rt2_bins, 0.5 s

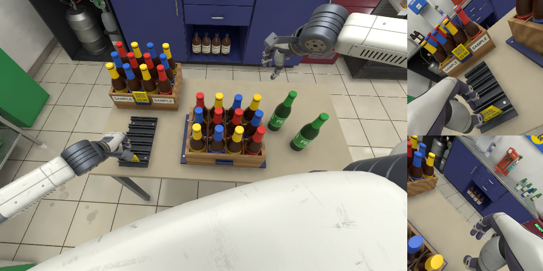R 498 -400 314, 1 0 -100, 98 -17 1, 40, tips 15 19 124, 24 74 126, 6 74 126, -10 40 66, -22 39 60. L 485 148 109, 0 0 -100, -93 35 0, 13, tips 15 -33 125, 24 -61 126, 7 -61 126, -10 -40 66, -21 -39 59. Base. Head -20 61. Camera 112 -23 746, 46 -17 -87, -35 -94 0

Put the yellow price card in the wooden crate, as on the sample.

0 128 128 128 128 128 128 148 128 128 128 128 128 128 128 128 128 128 128 128 128 128 128 128 127 104 128 128 119 255 128 123 128 128 133 128 128 132 128 128 128 128 128 128 128 128 128 128 128 128
